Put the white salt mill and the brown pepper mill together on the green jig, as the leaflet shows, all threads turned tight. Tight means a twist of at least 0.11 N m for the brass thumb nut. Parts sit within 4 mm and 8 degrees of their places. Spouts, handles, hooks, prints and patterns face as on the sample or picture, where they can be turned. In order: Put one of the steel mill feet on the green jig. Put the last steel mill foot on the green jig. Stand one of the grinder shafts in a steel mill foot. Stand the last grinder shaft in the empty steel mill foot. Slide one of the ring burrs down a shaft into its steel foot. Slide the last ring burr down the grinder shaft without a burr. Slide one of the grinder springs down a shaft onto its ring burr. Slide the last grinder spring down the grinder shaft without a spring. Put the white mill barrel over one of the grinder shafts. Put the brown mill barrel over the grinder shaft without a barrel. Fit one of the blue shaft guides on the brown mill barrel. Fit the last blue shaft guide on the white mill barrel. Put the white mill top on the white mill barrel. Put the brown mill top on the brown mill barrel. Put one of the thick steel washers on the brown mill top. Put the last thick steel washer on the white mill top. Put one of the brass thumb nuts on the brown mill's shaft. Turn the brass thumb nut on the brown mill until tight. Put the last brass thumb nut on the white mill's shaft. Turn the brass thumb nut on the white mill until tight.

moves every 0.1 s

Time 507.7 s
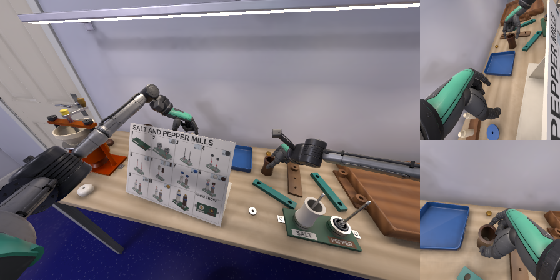C537 R563605352465591522554500584036t515512624i515582626m507544574r490541566l478539559e613535254 L475586370507599484408500462041t515492624i515415626m506457574r490460566l478461559e413557297

Rt500503500
Rt500503500i500495500
Rt500504500i500495500
Rt500504500i500495500
Rt500502500i500497500
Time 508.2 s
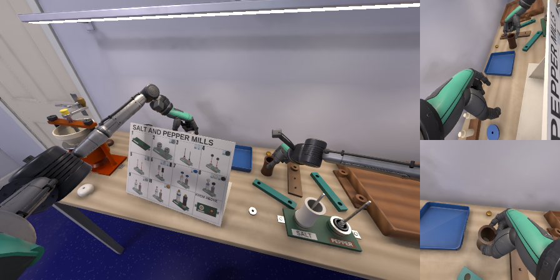C537 R563605352465591522554500584030t515515625i515576626m507544574r490541566l478539559e613535254 L475586370507599484408500462041t515492624i515415626m506457574r490460566l478461559e413557297

Rt501508499i501492499m500500499r500500499l501500499
Rt501514498i501486497m500500497r500500497l501500497
Rt501516498i501484497
Rt501517497i501483496m500500497r500500497l501500497
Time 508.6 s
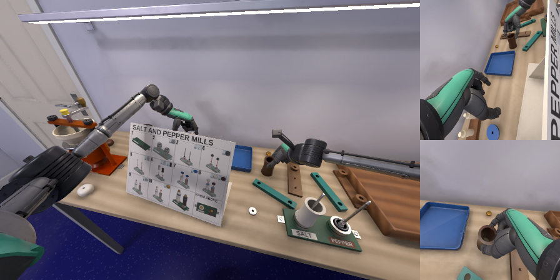C537 R563605352465591522554500584028t515516624i515575625m507544571r490541563l479539557e613535254 L475586370507598484408500462041t515492624i515415626m506457574r490460566l478461559e413557297

Rm500500497r500500497l501500498
Rm500500497l500500498
Rt501517497i503484497m500500497r500500497l500500498
R500497499
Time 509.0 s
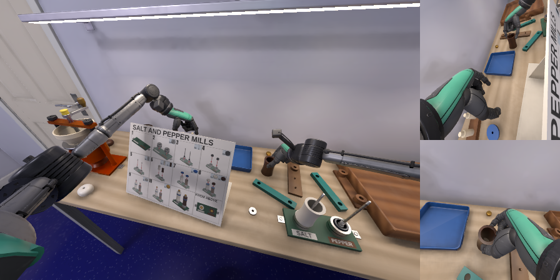C537 R563605352465591522554500584028t515516624i514574625m507544568r490541560l479539554e613535254 L475586370507599484408500462041t515492624i515415626m506457574r490460566l478461559e413557297

R503487496500499500500m500500497r500501497l500501498
R507477491500498500500
R515471481500496500500m500500497l500501498
R522469472500493501500m500501498r499501498
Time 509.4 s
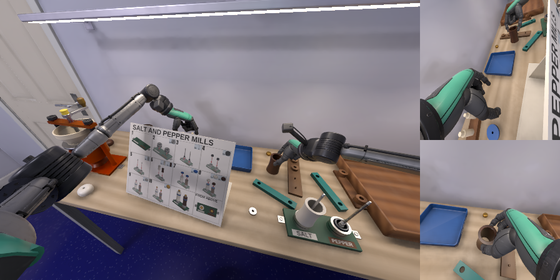C537 R566597347464591521551500586028t515517624i516574625m507544564r491541557l479540552e618532248 L475586370507598484408500462041t515492624i515415626m506457574r490460566l478461559e413557297

R526469466500491501500e521488453
R527471464500491500500
R527472464500491500500r500501499l500501499
R527472464500491500500
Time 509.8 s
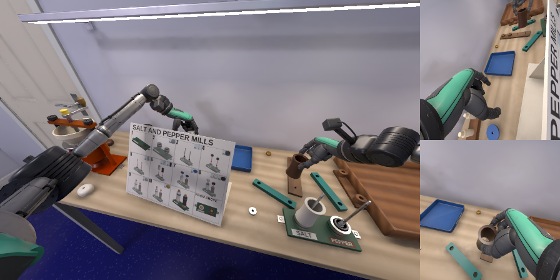C537 R578583331461591517539500592028t515517624i516574625m507545563r490542556l478541551e625529227 L475586370507598484408500462041t515492624i515415626m506457574r490460566l478461559e413557297

R527472464499491500500
R527472464499490501500
R527472464499490501500
R528472465500491500500
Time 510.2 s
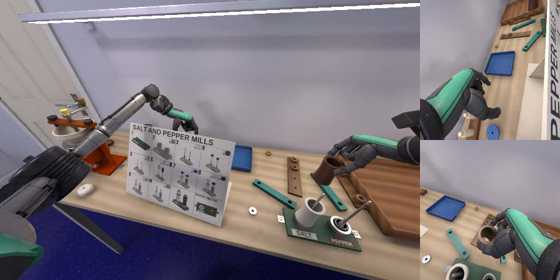C537 R590571316459591511526500597028t515517624i516574625m507545563r490543555l478542551e627533207 L475586370507598484408500462041t515492624i515415626m506457574r490460566l478461559e413557297

R527473464500491500500
R528475463499490500500
R529479462499490500500
R529484463499490501500e492515475
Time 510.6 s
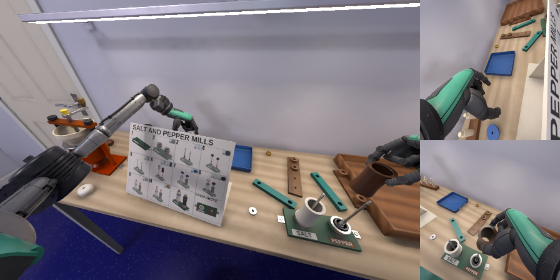C537 R602562300458591506513499599028t515517624i516574625m507545563r490543555l478542551e624538192 L475586370507598484408500462041t515492624i515415626m506457574r490460566l478461559e413557297

R524490468499492501500
R518495476499494500500
R510498487499496500500
hold
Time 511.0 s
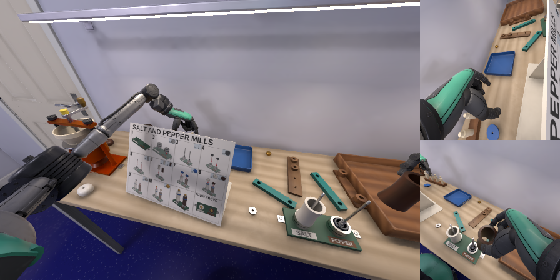C537 R608560291457590503505500600028t515517624i516574625m507545563r490543555l478542551e622542186 L475586370507599484408500462041t515492624i515415626m506457574r490460566l478461559e413557297

R501500500
hold
hold
hold
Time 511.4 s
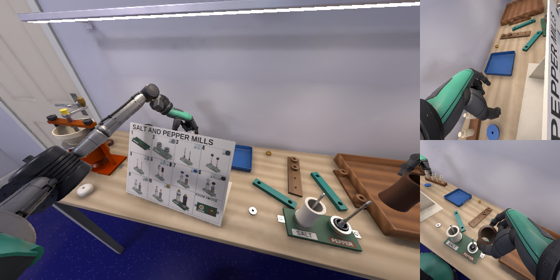C537 R608560291457590502505500600028t515517624i516574625m507545563r490543555l478542551e622542186 L475586370507599484408500462041t515492624i515415626m506457574r490460566l478461559e413557297

R489500501
R479502503
R475504503
R477507502
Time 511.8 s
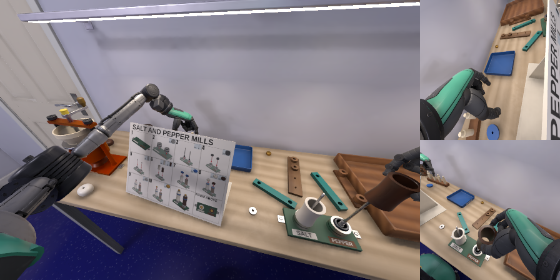C537 R600561292457590502505500600028t515517624i516574625m507545563r490543555l478542551e622541186 L475586370507599484408500462041t515492624i515415626m506457574r490460566l478461559e413557297

R485515501
R495524500
R500532500e497506494
R500538500
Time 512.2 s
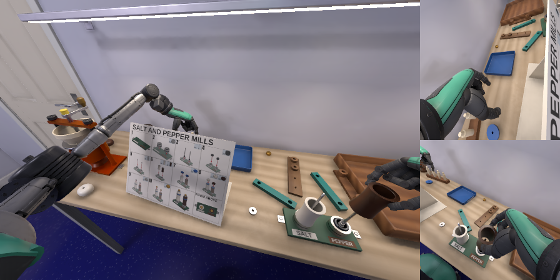C537 R597573293457590502505500600028t515517624i516574625m507545563r490543555l478542551e621542184 L475586370507599484408500462041t515492624i515415626m506457574r490460566l478461559e413557297

R500542500
R500543499
R500537499
R500528499
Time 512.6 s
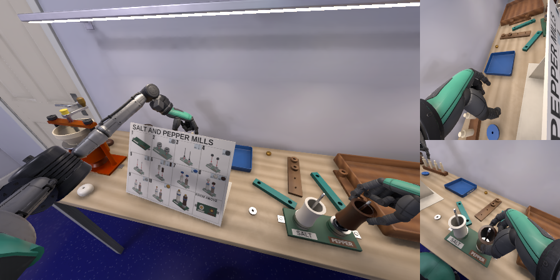C537 R597589293457590502505500600028t515517624i516574625m507545563r490543555l478542551e621542183 L475586370507599484408500462041t515492624i515415626m506457574r490460566l478461559e413557297

R500515499
hold
hold
R500499500
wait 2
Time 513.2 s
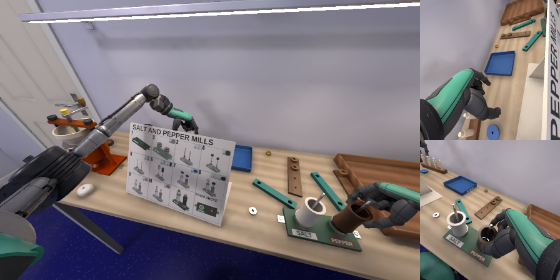C537 R597592292457590502505500600028t515517624i516574625m507545563r490543555l478542551e621542183 L475586370507599484408500462041t515492624i515415626m506457574r490460566l478461559e413557297

R500501500
R500503500
R500504500
R500505500
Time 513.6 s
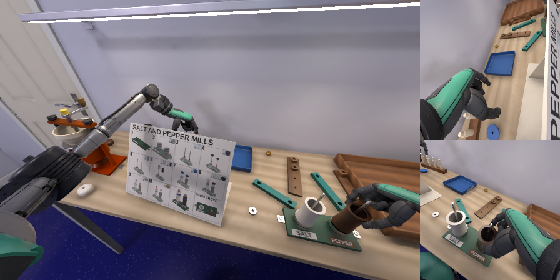C537 R597593293457590502505500600028t515517624i516574625m507545563r490543555l478542551e621542183 L475586370507599484408500462041t515492624i515415626m506457574r490460566l478461559e413557297

R500506500
R500506500
R500504500
R500499500
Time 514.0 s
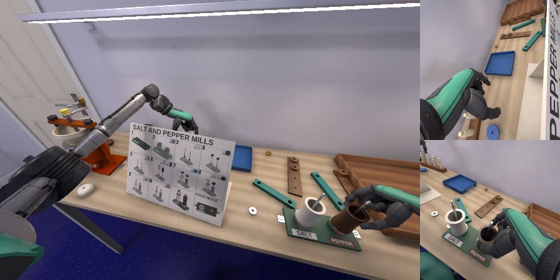C537 R598595293457590502506500600028t516517624i516574625m507545563r490543555l478542551e621542184 L475586370507599484408500462041t515492624i515415626m506457574r490460566l478461559e413557297

hold
R500500500
hold
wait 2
Rt500514498i501487498
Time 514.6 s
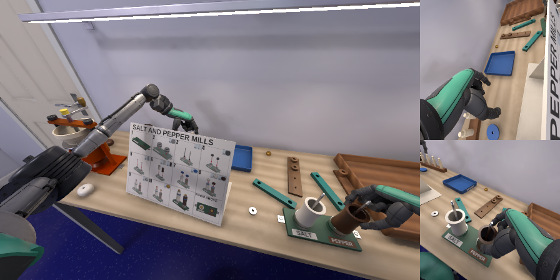C537 R598595293457590502505500600030t515516624i515575625m507545563r490543555l478542551e621542184 L475586370507599484408500462041t515492624i515415626m506457574r490460566l478461559e413557297

Rt500505499i500495499
Rt500499500i500501500
Rt500499500i500501500
Rt500498500i500502500
Rt500498500i500502500
Rt500495500i500505500m500500501r500500501l500500501
Ri500506500m500499505r500499504l500499503
Rm500498507r500497505l501497504
